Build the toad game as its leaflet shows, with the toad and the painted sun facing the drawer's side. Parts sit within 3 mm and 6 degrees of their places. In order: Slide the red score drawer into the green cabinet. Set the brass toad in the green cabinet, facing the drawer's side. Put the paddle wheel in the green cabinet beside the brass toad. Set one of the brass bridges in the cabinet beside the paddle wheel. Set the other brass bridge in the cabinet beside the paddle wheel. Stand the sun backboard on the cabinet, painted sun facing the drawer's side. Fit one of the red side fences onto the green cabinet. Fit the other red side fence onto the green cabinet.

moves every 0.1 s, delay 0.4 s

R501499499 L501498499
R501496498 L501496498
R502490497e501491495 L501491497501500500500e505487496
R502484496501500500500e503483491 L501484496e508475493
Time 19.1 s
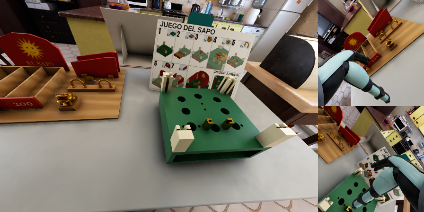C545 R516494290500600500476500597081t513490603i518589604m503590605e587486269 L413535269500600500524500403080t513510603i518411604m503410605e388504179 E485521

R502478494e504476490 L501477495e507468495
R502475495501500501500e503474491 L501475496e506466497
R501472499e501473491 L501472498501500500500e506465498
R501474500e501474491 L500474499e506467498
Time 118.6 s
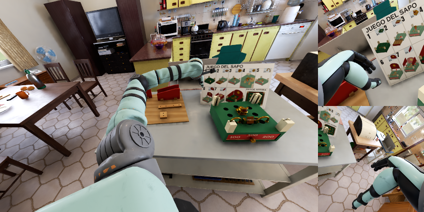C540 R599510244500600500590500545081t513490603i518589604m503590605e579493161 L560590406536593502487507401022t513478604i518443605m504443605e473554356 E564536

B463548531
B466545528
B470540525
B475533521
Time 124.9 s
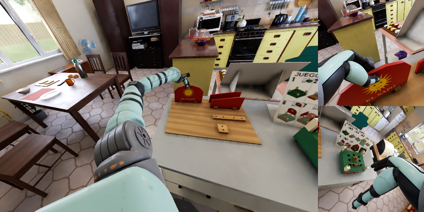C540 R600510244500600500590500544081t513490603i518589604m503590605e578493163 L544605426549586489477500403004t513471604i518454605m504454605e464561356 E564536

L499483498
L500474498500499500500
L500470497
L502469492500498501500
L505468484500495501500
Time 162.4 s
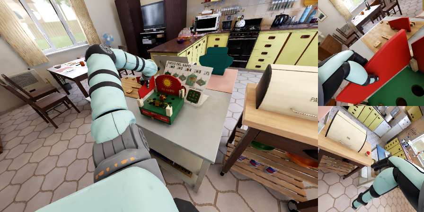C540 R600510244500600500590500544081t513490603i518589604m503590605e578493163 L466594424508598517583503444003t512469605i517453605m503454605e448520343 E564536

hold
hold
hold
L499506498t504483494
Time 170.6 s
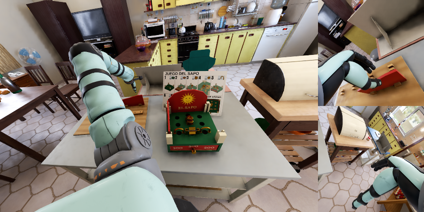C540 R601510243500600500590500544081t513490603i518589604m503590605e579493162 L443599425505600505530503405025t512480605i518442605m503442605e441517337 E564536

hold
hold
hold
hold
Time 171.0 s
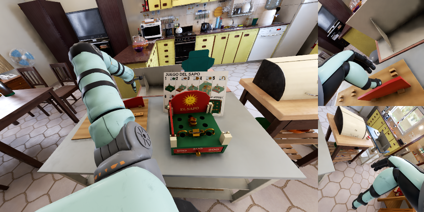C540 R601510243501600500590500544081t513490603i518589604m503590605e580493162 L443599425505600505530503405025t512480605i518442605m503442605e442517337 E564536

hold
hold
hold
L491503497499506501500
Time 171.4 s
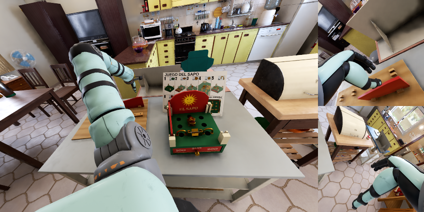C540 R600510244500600500590500544081t513490603i518589604m503590605e578493163 L442599426505600505530503405025t512480605i518442605m503442605e440518338 E564536

L482510496498511502500
L476514496498513502500
L475514497499513502500
L480510497499512502500
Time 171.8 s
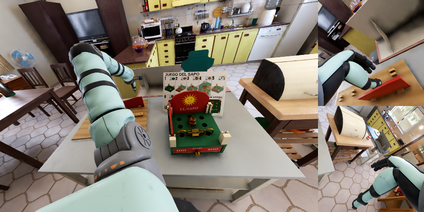C540 R600510244500600500590500544081t513490603i518589604m503590605e578493163 L442599426504600505529503404025t512480605i518442605m503442605e440518338 E564536

L487506497499510502500
L494502498
R500499498 L498499498500501501500
L500498498
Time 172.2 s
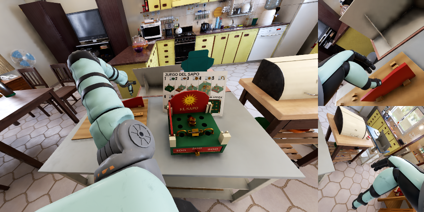C540 R600510244500600500590500544081t513490603i518589604m503590605e579493163 L433605425503600502513501401025t512480605i518442605m503442605e435523338 E564536

hold
L499500499
L499509499
L499518499
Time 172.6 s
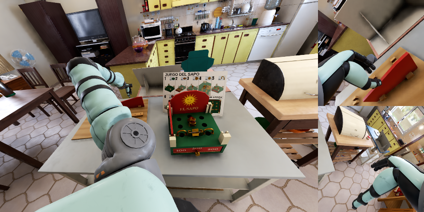C540 R600510244500600500590500544081t513490603i518589604m503590605e579493163 L430607424501600500504500400025t512480605i518442605m503442605e433527338 E564536

L499521499500501500500
L499520500
L500516499
L500509498500500501500
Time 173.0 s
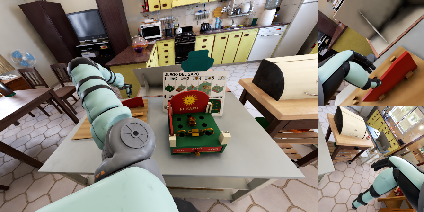C540 R600510244500600500590500544081t513490603i518589604m503590605e579493163 L430609424500600500504500400025t512480605i518442605m503442605e433527338 E564536

L500503498
hold
L500498498
hold
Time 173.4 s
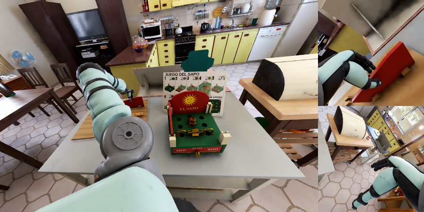C540 R600510244500600500590500544081t513490603i518589604m503590605e579493163 L429619424501600500503500400025t512480605i518442605m503442605e435533341 E564536

hold
hold
Lt501492500i500506500m500506500
hold
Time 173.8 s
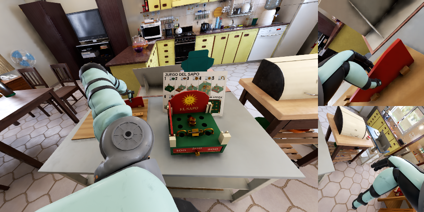C540 R600510244500600500590500544081t513490603i518589604m503590605e579493163 L429620424500600500503500400025t512480605i518442605m503442605e436533342 E564536

Li500506500m500506500
Lt500493500i500506500m500506500
Lt500494500i500506500m500506500
Lt499494500i500506500m500506500
Lt500495499i500507499m500506499
Lt500494498i500504499m500502499
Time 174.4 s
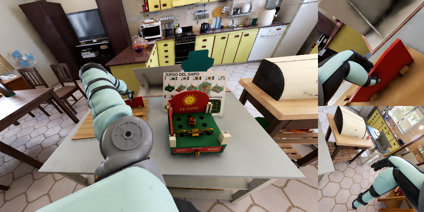C540 R600510244500600500590500544081t513490603i518589604m503590605e579493163 L429620424500600500503500400013t513473605i518447606m503447606e436533342 E564536

Lt501487495i499506497m500503498
Lt502481492i499509495m501504497
Lt502481492i499511495m501505497
Lt502482493m501507497
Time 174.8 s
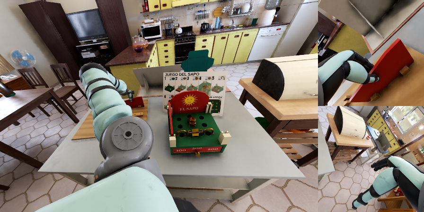C540 R600510244500600500590500544081t513490603i518589604m503590605e579493163 L429620424500600500503500400004t513470606i518453606m503453606e436533342 E564536

L499492498
L499482499
L499474499500499499500
L499470498
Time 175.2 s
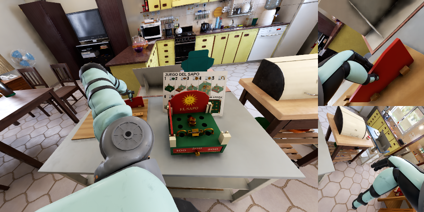C540 R600510244500600500590500544081t513490603i518589604m503590605e579493163 L429620424500600500503500400003t513467605i517452605m504452605e436533342 E564536

L502467497501496499500
L506462497501489499500
L511457496500484499500
L514454496501483499500
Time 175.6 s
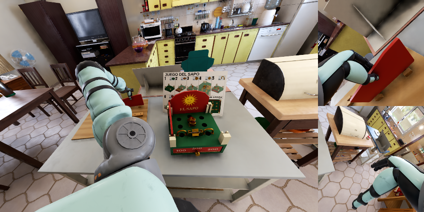C540 R600510244500600500590500544081t513490603i518589604m503590605e579493163 L429615424500600500504500400003t513468605i517452605m504452606e435530340 E564536

L514452496501482499500
L513452495500481499500
L513453495500481499500
L513453496501482498500
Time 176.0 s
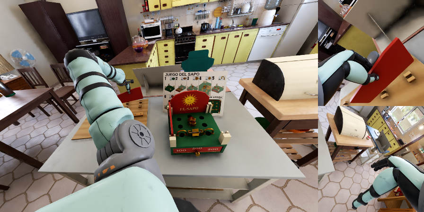C540 R600510244500600500590500544081t513490603i518589604m503590605e579493163 L432599424501600501518500402003t513468605i517452605m504452606e437519336 E564536

L513452496501482498500
L513453495501482499500
L513454495500482499500e508494498
L513455496500482499500e500502502
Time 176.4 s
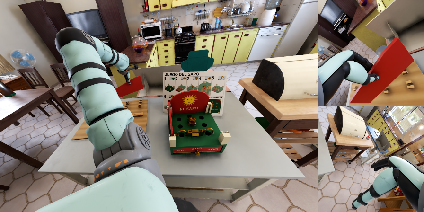C540 R600510244500600500590500544081t513490603i518589604m503590605e578493163 L438579422501600502544501410003t513468605i517452605m504452606e443507331 E564536

L509461496501485499500e498505504
L506471497501489499500e499505505
L503482497500493499500e500505505
L501492498e500503504
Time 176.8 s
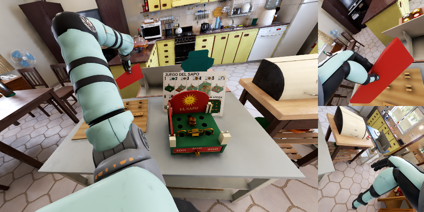C540 R600510244500600500590500544081t513490603i518589604m503590605e578493163 L444556421503600504570501428003t513468605i517452605m504452606e448502329 E564536

hold
hold
hold
B501499500
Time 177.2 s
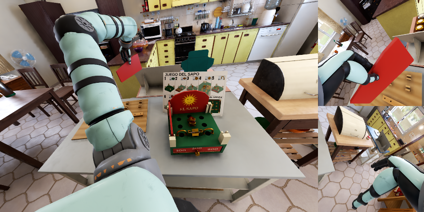C540 R600510244500600500590500544081t513490603i518589604m503590605e578493163 L447546420503600505579501439003t513468605i517452605m504452606e448503330 E564536

B503495501
B507490503
B512484505
B516479506
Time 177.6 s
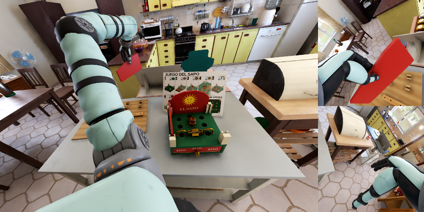C540 R600510244500600500590500544081t513490603i518589604m503590605e579493163 L447546420503600505580500439003t513468605i517452605m504452606e448503330 E564536

B519474507
B522469509
B526465510
B529461511
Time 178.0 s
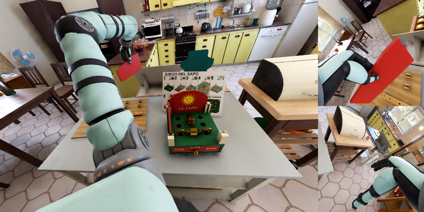C540 R601509243501600500590499544081t513490603i518589604m503590605e580493162 L448547420504600505580500439003t513468605i517452605m504452606e449503329 E564536

B531457512
B534453513
B537450514
B539448515
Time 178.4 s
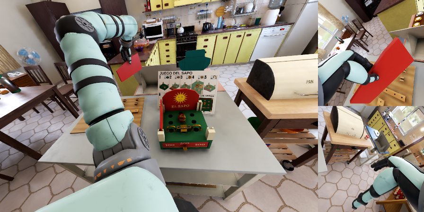C540 R600510243500600500590500544081t513490603i518589604m503590605e579493163 L448546420503600505579500439003t513468605i517452605m504452606e448503330 E564536

B540446516
B542444516
B542442516
B543442517
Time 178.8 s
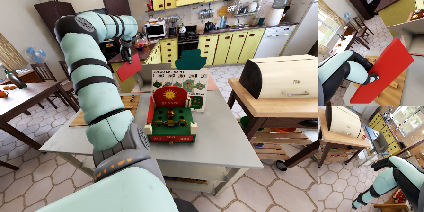C540 R601510243500600500590500544081t513490603i518589604m503590605e579493163 L448546420503600505579500439003t513468605i517452605m504452606e448503330 E564536

B543442517
B543442516
B542444516
B541445516
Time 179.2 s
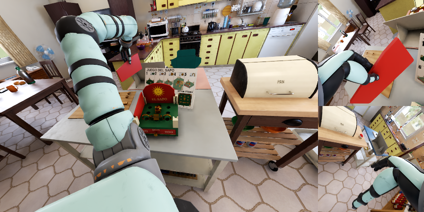C540 R600510244500600500590500544081t513490603i518589604m503590605e583493162 L447546420503600505579500439003t513468605i517452605m504452606e450503328 E564536

B539446515
B537449514
B535452514
B534455513
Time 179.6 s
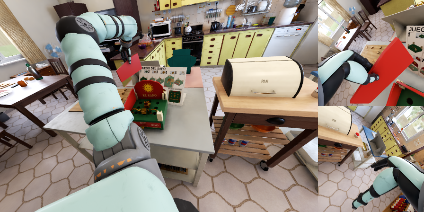C540 R600510244500600500590500544081t513490603i518589604m503590605e578493164 L447546420503600505579501439003t513468605i517452605m504452606e447504331 E564536

B531459512
B527463510
L498499500 B524467509
B521471508
